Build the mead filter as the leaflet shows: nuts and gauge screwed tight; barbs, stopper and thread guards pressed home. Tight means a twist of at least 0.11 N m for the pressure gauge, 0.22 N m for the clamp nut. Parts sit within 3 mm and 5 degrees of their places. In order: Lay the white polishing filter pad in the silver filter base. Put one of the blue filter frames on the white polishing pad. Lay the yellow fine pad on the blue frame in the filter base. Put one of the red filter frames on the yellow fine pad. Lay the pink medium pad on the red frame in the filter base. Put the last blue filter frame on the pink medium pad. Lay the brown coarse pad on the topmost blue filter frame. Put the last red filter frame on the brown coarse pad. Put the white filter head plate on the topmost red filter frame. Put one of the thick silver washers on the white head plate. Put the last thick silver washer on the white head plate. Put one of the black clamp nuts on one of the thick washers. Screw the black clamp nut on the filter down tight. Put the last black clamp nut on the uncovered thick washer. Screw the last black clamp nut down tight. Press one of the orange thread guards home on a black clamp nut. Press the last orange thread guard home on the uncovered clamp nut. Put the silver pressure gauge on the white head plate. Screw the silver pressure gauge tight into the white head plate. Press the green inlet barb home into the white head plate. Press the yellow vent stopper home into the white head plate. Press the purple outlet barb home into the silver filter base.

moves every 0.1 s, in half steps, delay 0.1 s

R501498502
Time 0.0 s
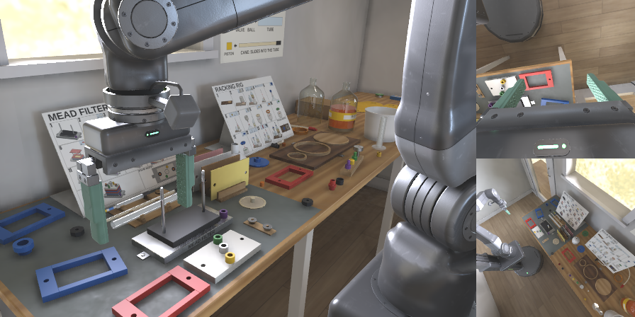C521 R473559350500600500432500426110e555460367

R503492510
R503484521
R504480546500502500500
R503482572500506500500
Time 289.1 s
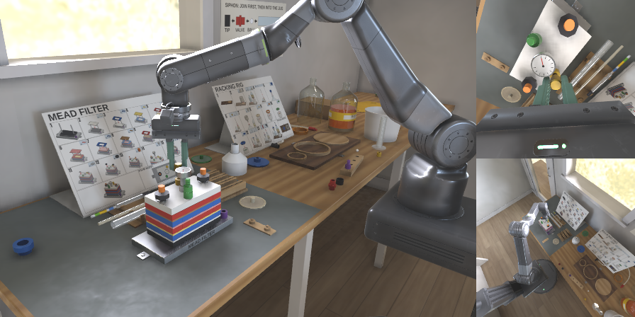C521 R465589462500600500400500497019e547489454

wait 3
R504496502
R505496501
R505498501
hold
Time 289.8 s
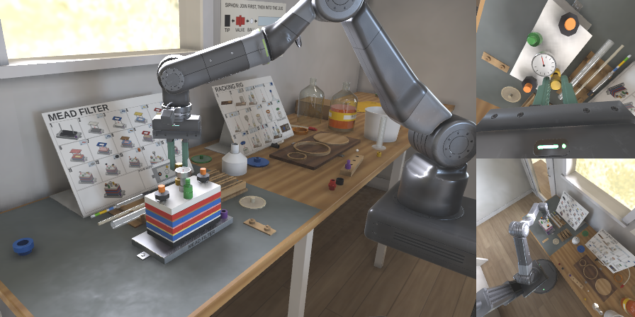C521 R465589462500600500400500498019e548488454

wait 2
R503500501
R503504501
R503508501
R503510501
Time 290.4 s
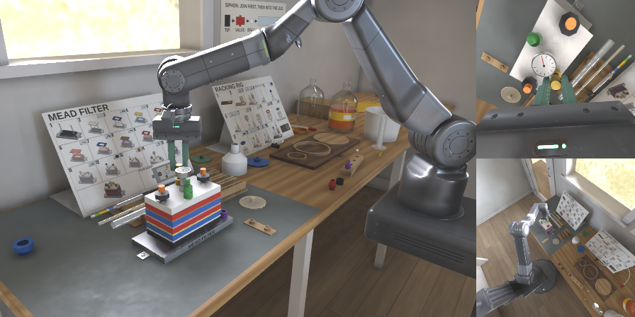C521 R465590462500600500400500498019e547489454

R503510501
R503510501
R503506501
hold
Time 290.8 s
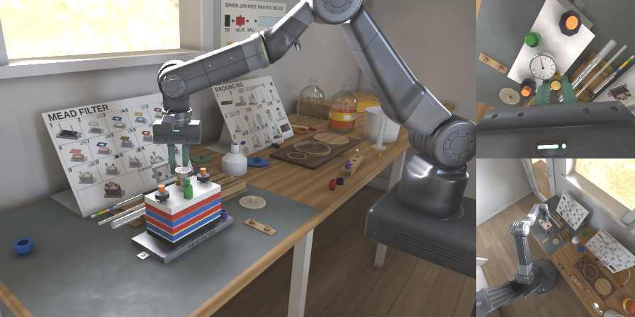C521 R465592462500600500400500498019e547489454

hold
R503506501
R503512501
R503512501
R503508501
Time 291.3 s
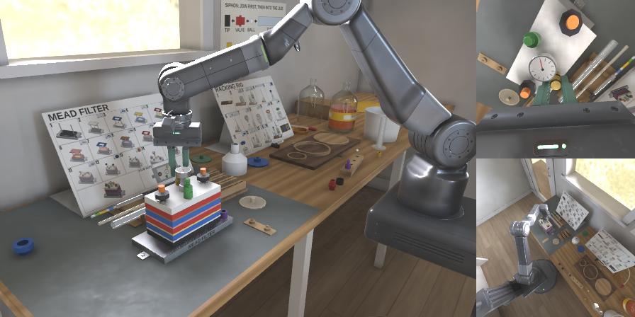C521 R465594462500600500400500497019e546490454

R503512501
R503516501
R503520501
R503524501
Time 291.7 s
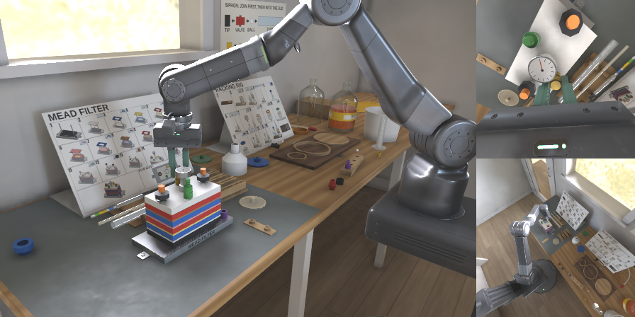C521 R465594462500600500400500497019e546490454

hold
R503522501
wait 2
R503508501
R503496501
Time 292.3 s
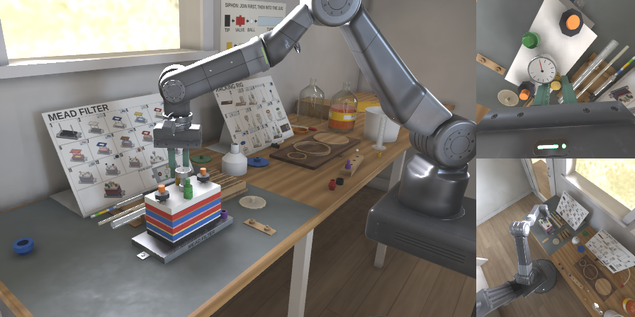C521 R465595462500600500400500498019e546491454

R503492501
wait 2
R503494501
R503496501500500500511
hold
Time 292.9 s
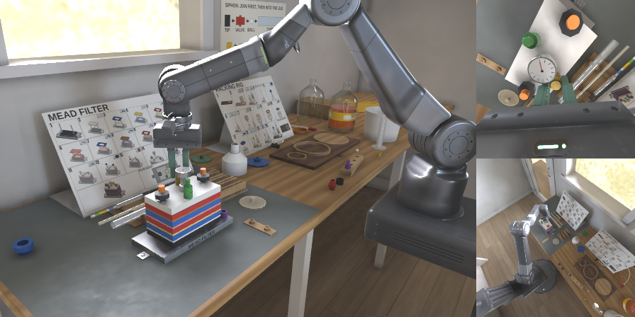C521 R465595462500600500400500498019e546490454

R502498499
hold
hold
hold
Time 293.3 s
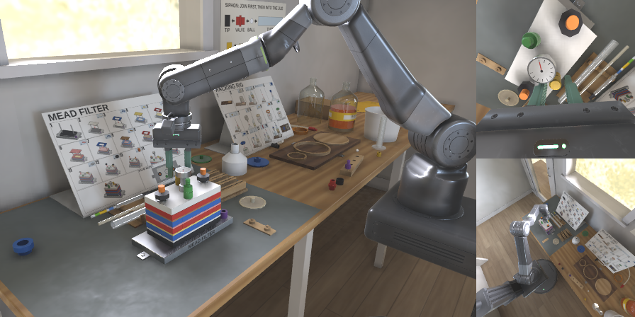C521 R465595462500600500400500498030e546490454

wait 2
R503484501
R503466501
R503442501
R506432503
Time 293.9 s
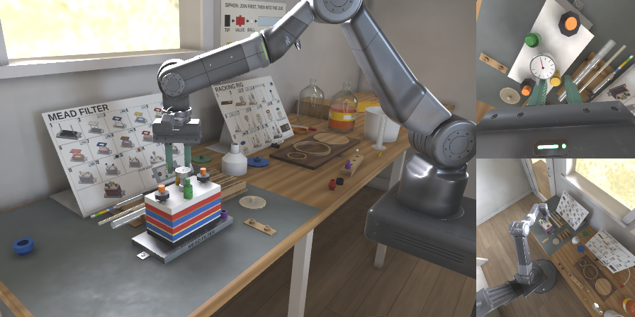C521 R465588462500600500400500498030e548488454

R522438515500502507500
R543456530498502513500
R571474549
R591490565500498500494
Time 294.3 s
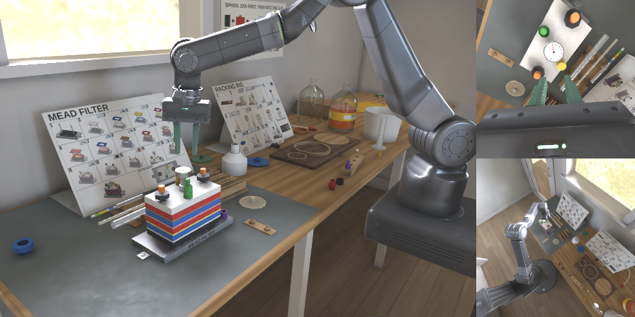C521 R476578470494600500400494498030e559478458

R604502571501494495500
R608508573502488496500
R608512573504482500500
R606516574504476502500
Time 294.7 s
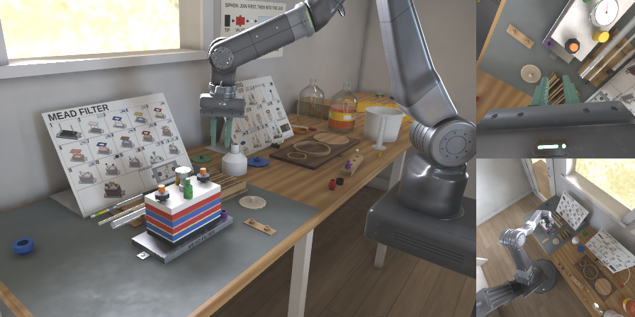C521 R498581485496600501401496488024e572469464

R606518574504474502500
R606518574505476504500
R605520573506476506500
R604522574506478506500
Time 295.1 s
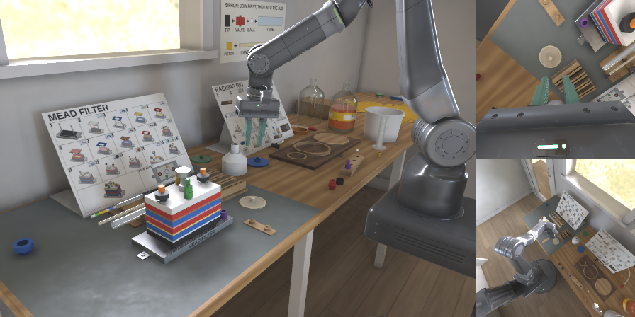C521 R518584499492600502404493472024e585464470

R604524574507480505500
R604524574509482504500
R604524574509484504500
R602526575509486504500
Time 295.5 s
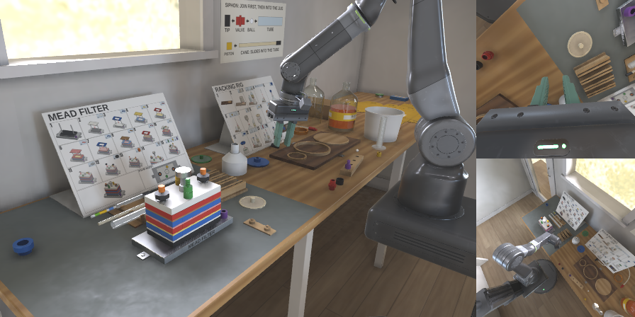C521 R542591517487599507410491457024e594461475

R602528575511488503500
R602528575513490502500
R603528576514492501500
R603530576513494499500
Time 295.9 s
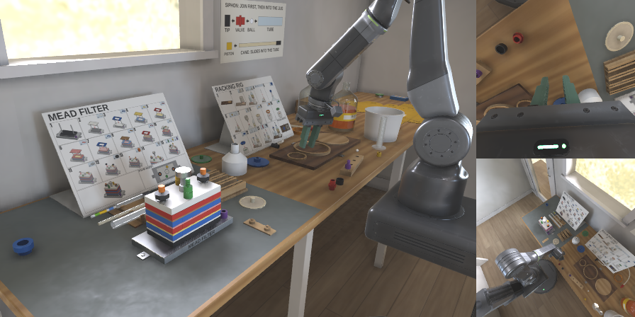C521 R561596530484598513413493451024e599461482

R603532576512498497500
R604534574511504498500
R604536574508510498500
R601536573506516494500
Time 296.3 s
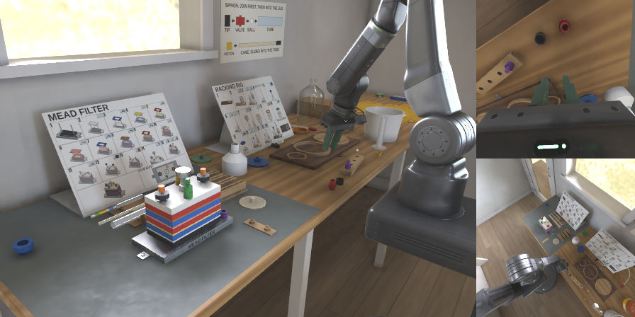C521 R583603546485597520413497451024e601463494

R591536567503518494500
R578536554500520496500
R557530538498516497500
R534522526499512498500
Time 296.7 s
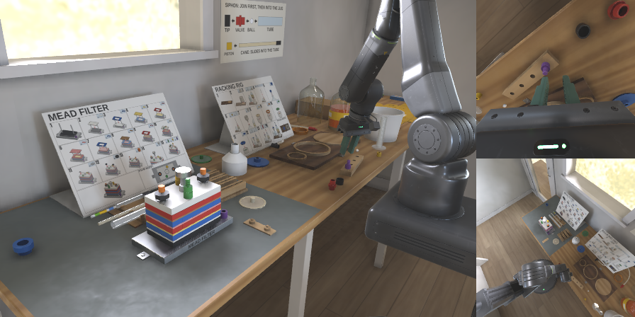C521 R600611557491597521407499463024e604468508

R516512511
hold
hold
hold
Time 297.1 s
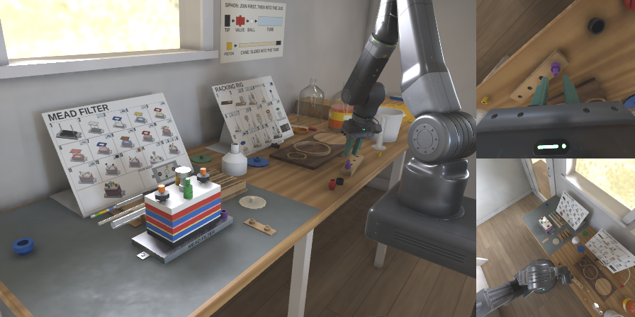C521 R602612559492597521406500465024e604470511

R500500500
hold
R500508500499500498500
R500520500
R499530498
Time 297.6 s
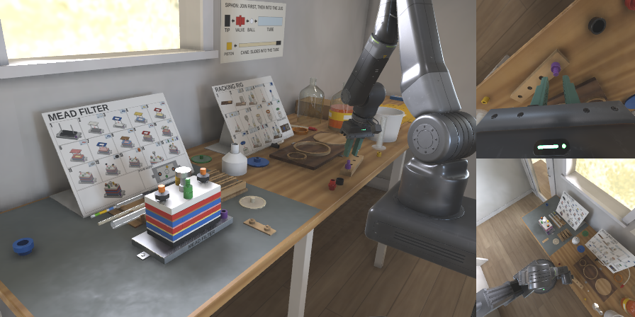C521 R602613559492597521406500465024e603471513

R499534498
R499528498
R500516500
R501506497
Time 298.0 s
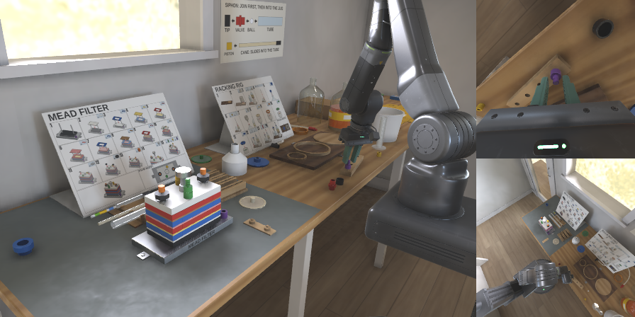C521 R602620559492598521406500465024e600475519

hold
hold
R500498500500500500476
hold
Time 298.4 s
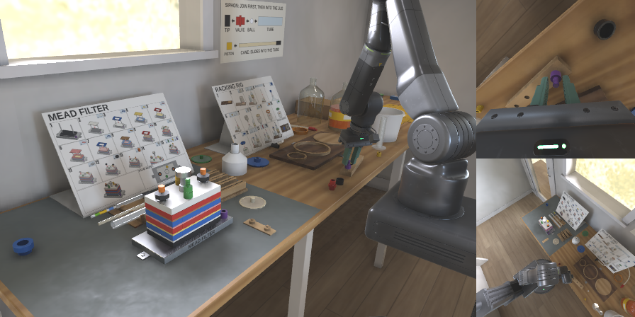C521 R602620559492598521406500465024e600475519

hold
hold
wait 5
R501500497
R500500496
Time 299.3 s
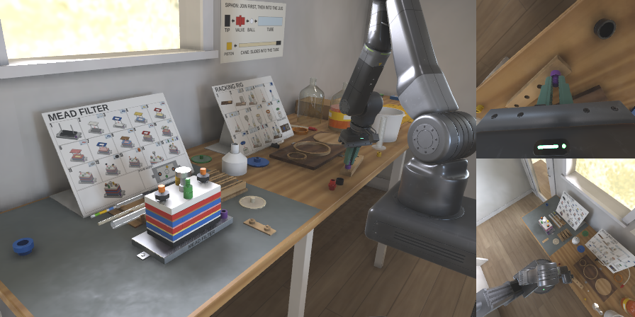C521 R602620559492598521406500465010e600475519

hold
R498500497
hold
hold
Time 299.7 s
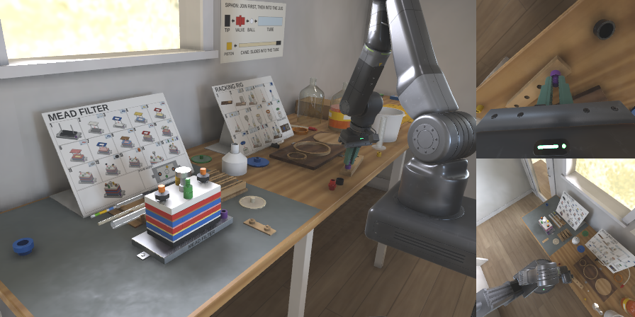C521 R601620559492598521406500465010e600475519

R501486497
R498470497
R486452488504494502500
R468444473506486503500
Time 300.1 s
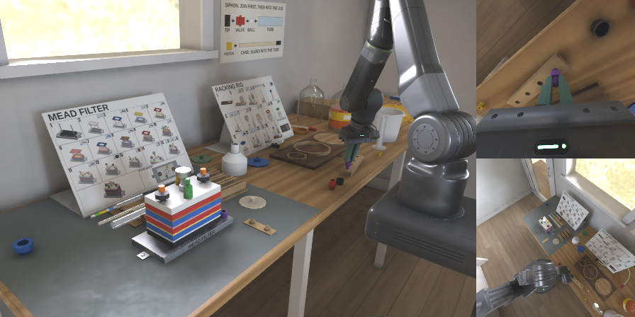C521 R599613558491597522407500462010e602471513

R441446451505472501500
R417458433503460498500
R404470419501448497500
R399476415498440497500
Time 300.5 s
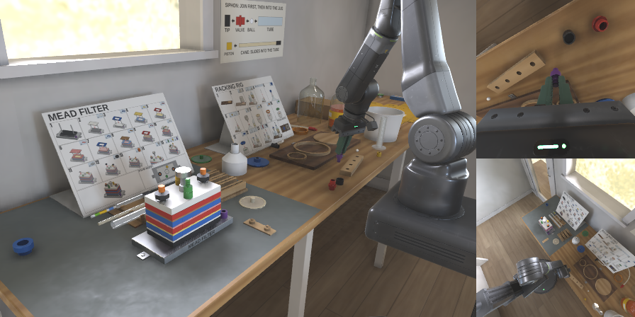C521 R585606546486597522420502440010e599464496

R397480412497434495500
R397486412497430495500
R397490412497428495500
R396490413497428495500
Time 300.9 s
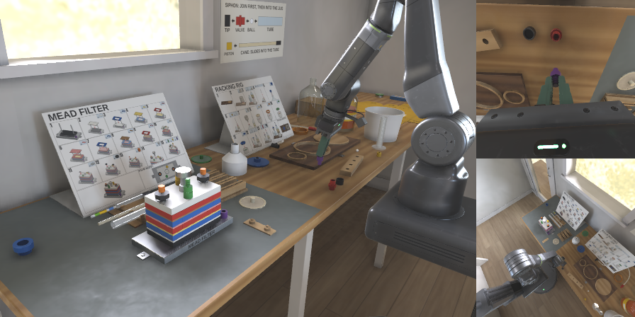C521 R563602527483598512458504409010e595462484

R396492410496430498500
R397494412496432498500
R397498412497434499500
R397500412496436500500
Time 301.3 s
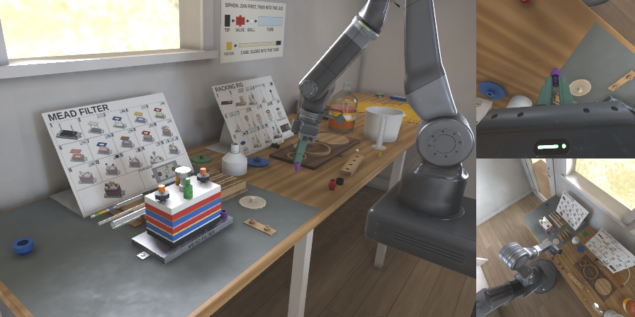C521 R542601509482598502507503400010e587463477

R399502411496438500500
R399502411496438500500
R400506413495442503500
R398508414495446503500
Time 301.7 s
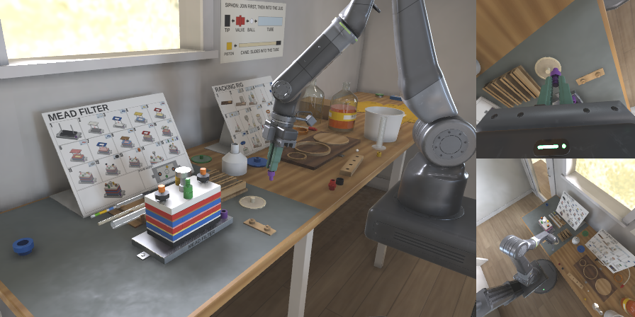C521 R518602488483598490553501415010e577467471

R399512415496452505500
R402518416496458505500
R412524424496466505500
R423528436498476504500
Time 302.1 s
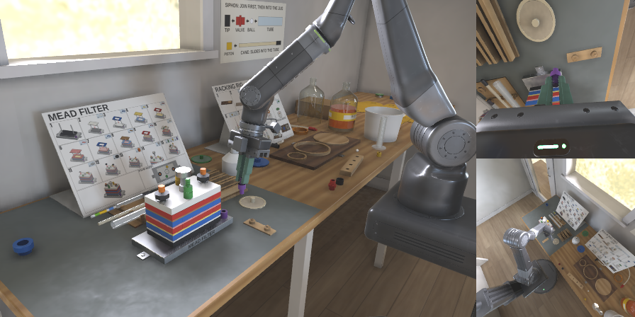C521 R500605473485598484573500432010e564475465

R450530458499486503500
R475528477500492500500
R491516493
hold
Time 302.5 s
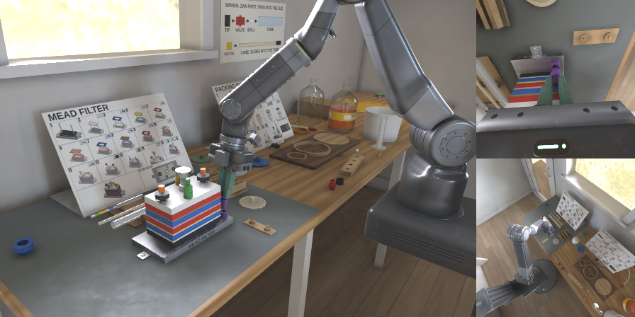C521 R492611467486598483578500438010e556480462

hold
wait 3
R505498501
hold
R504498502
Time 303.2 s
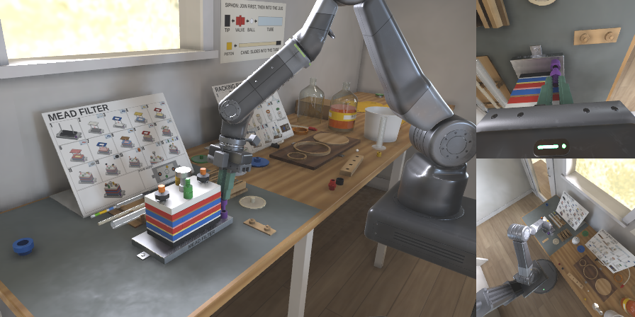C521 R493611467486598483578500438010e556480462

hold
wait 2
R504500502
R504504502
R504508502
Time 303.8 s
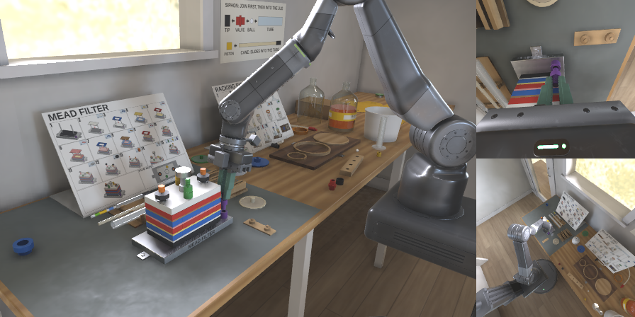C521 R493611468486598483578500438010e556480462

R503510501
R503510501
R503510501
R503498501
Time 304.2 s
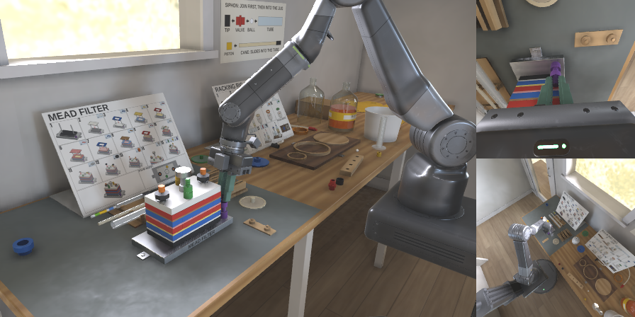C521 R493613468486597483578500438010e555481462

hold
hold
hold
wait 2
R501510502
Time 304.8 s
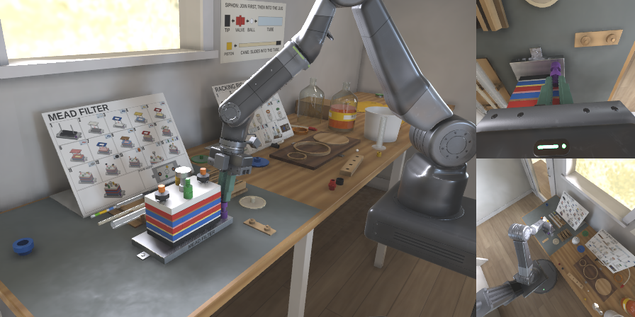C521 R493613468486598483578500438010e555481462

R501522502
R503522501
R503514501
R503510501
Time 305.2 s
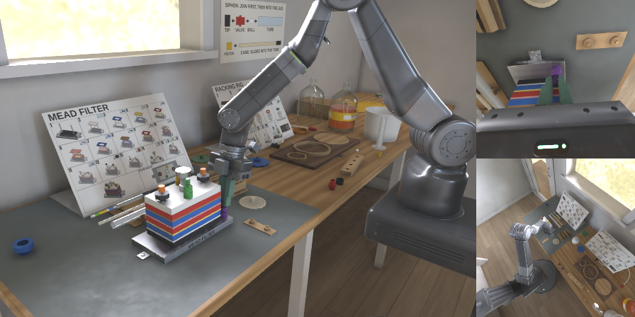C521 R493616468486597483578501438010e553483462

R503514501
R503518501
R502522503
hold
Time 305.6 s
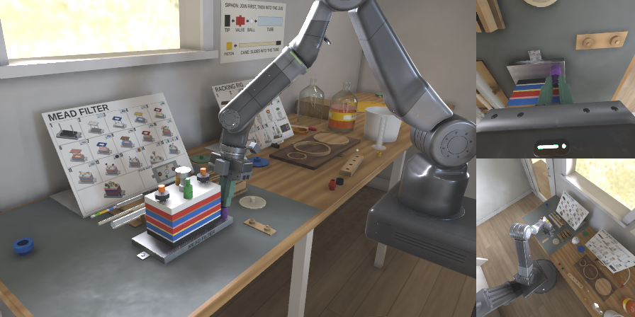C521 R493617467485597482578501438010e552483462

hold
hold
R502506503
R502496503
R502494503
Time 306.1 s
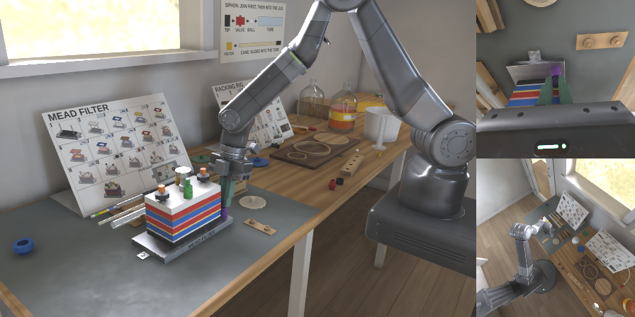C521 R493617467486597482578500438010e553483462

hold
R502492503
hold
hold
R501496502
R501498502500500500511
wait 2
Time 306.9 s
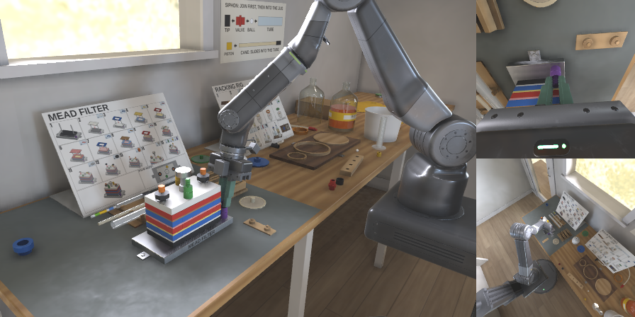C521 R493617468486597483578500438021e553483462

R503498501
hold
hold
hold
